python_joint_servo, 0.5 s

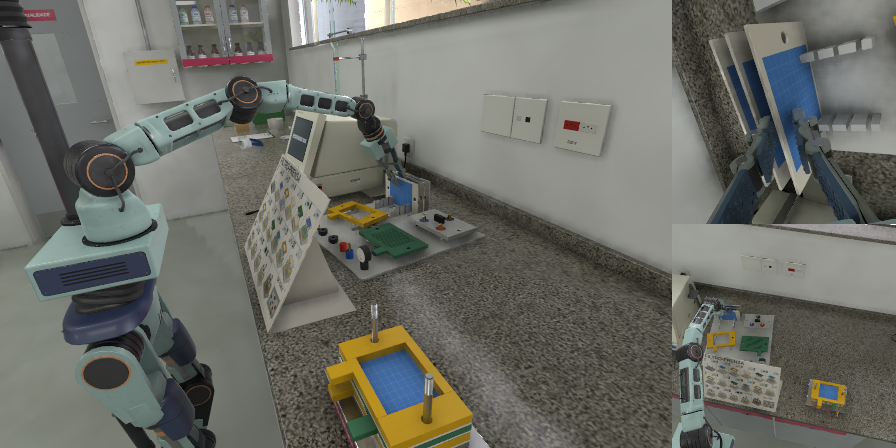R joints -27 71 -35 40 37 46 84, 830 219 117, 50 9 -86, -85 -14 -50, 20. Torso joints 450. Base. Camera 268 -865 498, 27 87 -41, 95 -32 -7
arm.servo_j([-0.480, 1.234, -0.608, 0.699, 0.653, 0.798, 1.467])
arm.gripper.move(0.020)
torso.move(0.450)
base.move(0.000, 0.000, 0.000)

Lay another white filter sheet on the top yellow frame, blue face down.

arm.servo_j([-0.479, 1.235, -0.608, 0.698, 0.653, 0.798, 1.467])
arm.gripper.move(0.008)
